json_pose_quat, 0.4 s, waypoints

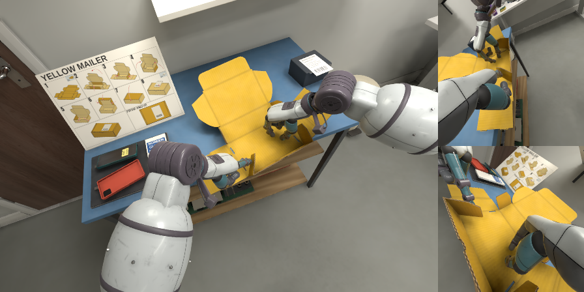R 747 -64 802, 0 0 -100, 76 65 0, 4, tips 22 41 152, 24 77 153, 8 54 91. L 625 187 830, -8 16 -98, -45 88 18, 0, tips 37 -102 108, 27 -175 122, 8 -54 93. Base. Camera 377 206 1426, 55 -8 -83, -33 -94 -12
{"right": {"position": [0.747, -0.064, 0.802], "rotation": [0.000, -0.416, -0.909, -0.002], "gripper": 0.004, "thumb": [0.022, 0.041, 0.152], "index": [0.024, 0.077, 0.153], "middle": [0.008, 0.054, 0.091]}, "left": {"position": [0.625, 0.187, 0.830], "rotation": [0.022, 0.232, -0.969, -0.088], "gripper": 0.000, "thumb": [0.037, -0.102, 0.108], "index": [0.027, -0.175, 0.122], "middle": [0.008, -0.054, 0.093]}, "base": [0.000, 0.000, 0.000]}

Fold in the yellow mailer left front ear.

{"right": {"position": [0.744, -0.067, 0.782], "rotation": [0.005, -0.415, -0.910, 0.010], "gripper": 0.011, "thumb": [0.021, 0.036, 0.153], "index": [0.023, 0.080, 0.154]}, "left": {"position": [0.615, 0.157, 0.810], "rotation": [0.021, 0.231, -0.969, -0.088], "thumb": [0.036, -0.102, 0.108], "index": [0.027, -0.178, 0.117]}}
